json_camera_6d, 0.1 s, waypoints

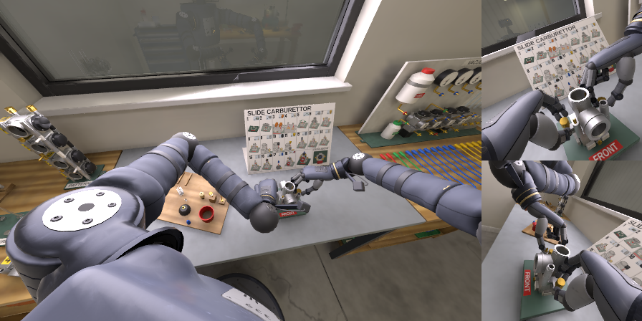R 229 120 626, -32 75 58, -90 -43 7, 16, tips 16 32 123, 24 62 125, 6 64 125, -10 43 56, -22 41 51. L 129 132 615, 32 43 84, 6 88 -47, 20, tips 16 -30 124, 24 -65 125, 6 -64 125, -10 -41 62, -22 -39 58. Base. Head 32 48. Camera 631, 0 -67 -74
{"right": {"position": [0.229, 0.120, 0.626], "rotation": [-0.305, 0.503, -0.809, -0.899, -0.433, 0.069], "gripper": 0.016, "thumb": [0.016, 0.032, 0.123], "index": [0.024, 0.062, 0.125], "middle": [0.006, 0.064, 0.125], "ring": [-0.010, 0.043, 0.056], "little": [-0.022, 0.041, 0.051]}, "left": {"position": [0.129, 0.132, 0.615], "rotation": [0.944, -0.205, -0.259, 0.063, 0.882, -0.468], "gripper": 0.020, "thumb": [0.016, -0.030, 0.124], "index": [0.024, -0.065, 0.125], "middle": [0.006, -0.064, 0.125], "ring": [-0.010, -0.041, 0.062], "little": [-0.022, -0.039, 0.058]}, "base": [0.000, 0.000, 0.000], "head": [0.566, 0.838]}

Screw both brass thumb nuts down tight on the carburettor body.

{"right": {"position": [0.229, 0.120, 0.627], "rotation": [-0.308, 0.501, -0.808, -0.897, -0.436, 0.072], "gripper": 0.015, "thumb": [0.016, 0.033, 0.123], "index": [0.024, 0.061, 0.124], "middle": [0.007, 0.065, 0.125], "ring": [-0.010, 0.043, 0.055], "little": [-0.021, 0.041, 0.051]}, "left": {"position": [0.131, 0.131, 0.615], "rotation": [0.943, -0.203, -0.264, 0.059, 0.882, -0.467], "gripper": 0.019, "thumb": [0.015, -0.030, 0.124], "index": [0.024, -0.063, 0.125], "middle": [0.006, -0.063, 0.125], "ring": [-0.010, -0.041, 0.064], "little": [-0.021, -0.039, 0.058]}, "base": [0.000, 0.000, 0.000], "head": [0.555, 0.838]}
